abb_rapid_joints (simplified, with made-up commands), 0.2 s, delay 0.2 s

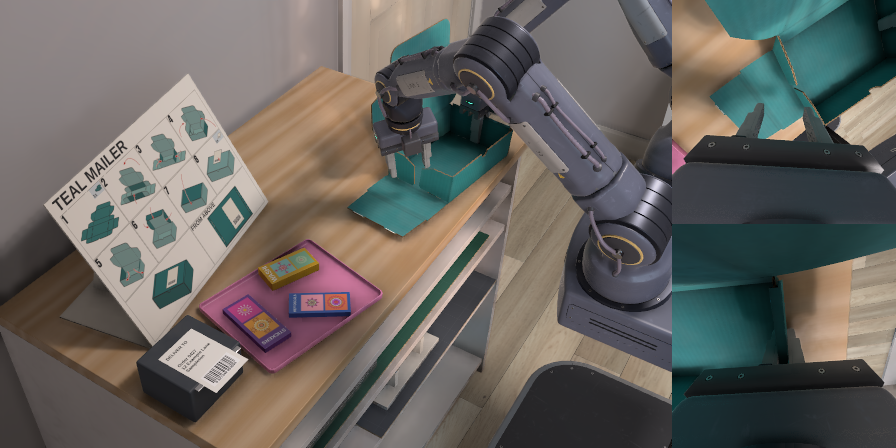R joints -24 48 -32 100 9 37 1, 484 -184 21, 1 3 -100, -12 -99 -3, 9. L joints -1 41 12 92 -17 49 -21, 506 88 98, 1 -26 -97, -68 -71 19, 56. Torso joints 514. Base. Camera -83 1233 1040, 42 -63 -65, -83 -55 0
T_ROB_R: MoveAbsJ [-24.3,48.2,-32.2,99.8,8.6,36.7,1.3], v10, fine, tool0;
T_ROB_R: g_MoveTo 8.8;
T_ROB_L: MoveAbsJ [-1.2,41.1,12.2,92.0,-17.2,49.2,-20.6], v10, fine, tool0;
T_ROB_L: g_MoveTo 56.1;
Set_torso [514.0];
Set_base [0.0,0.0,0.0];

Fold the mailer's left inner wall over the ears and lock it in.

T_ROB_R: MoveAbsJ [-17.1,48.8,-26.8,94.3,9.2,40.0,-6.9], v150, fine, tool0;
T_ROB_R: g_MoveTo 0.0;
T_ROB_L: MoveAbsJ [24.1,43.0,23.9,87.5,-14.5,52.9,-63.3], v600, fine, tool0;
T_ROB_L: g_MoveTo 85.1;
Set_base [-0.1,-0.1,0.0];
